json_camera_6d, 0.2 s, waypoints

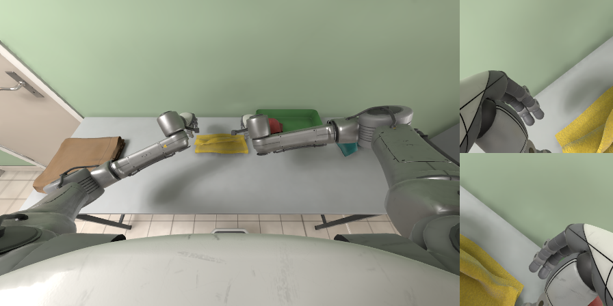R 76 -103 775, -1 44 90, -7 -90 44, 42, tips 14 21 134, 25 80 135, 6 79 135, -11 80 132. L -186 -114 781, 1 43 90, -6 90 -43, 42, tips 14 -22 134, 25 -79 135, 7 -80 135, -12 -80 131. Base. Head 0 57. Camera 1495, 0 -54 -84
{"right": {"position": [0.076, -0.103, 0.775], "rotation": [-0.998, 0.054, -0.037, -0.065, -0.898, 0.435], "gripper": 0.042, "thumb": [0.014, 0.021, 0.134], "index": [0.025, 0.080, 0.135], "middle": [0.006, 0.079, 0.135], "ring": [-0.011, 0.080, 0.132]}, "left": {"position": [-0.186, -0.114, 0.781], "rotation": [0.998, 0.053, -0.039, -0.065, 0.900, -0.431], "gripper": 0.042, "thumb": [0.014, -0.022, 0.134], "index": [0.025, -0.079, 0.135], "middle": [0.007, -0.080, 0.135], "ring": [-0.012, -0.080, 0.131]}, "base": [0.000, 0.000, 0.000], "head": [0.001, 0.999]}

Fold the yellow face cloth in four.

{"right": {"position": [0.076, -0.105, 0.769], "rotation": [-0.998, 0.051, -0.038, -0.063, -0.892, 0.448], "gripper": 0.042, "thumb": [0.014, 0.021, 0.134], "index": [0.024, 0.080, 0.136], "middle": [0.006, 0.080, 0.136], "ring": [-0.011, 0.081, 0.131]}, "left": {"position": [-0.189, -0.114, 0.776], "rotation": [0.998, 0.058, -0.032, -0.066, 0.893, -0.444], "gripper": 0.042, "thumb": [0.014, -0.022, 0.134], "index": [0.024, -0.080, 0.136], "middle": [0.007, -0.080, 0.135], "ring": [-0.012, -0.080, 0.132]}, "base": [0.000, 0.000, 0.000], "head": [0.002, 0.998]}
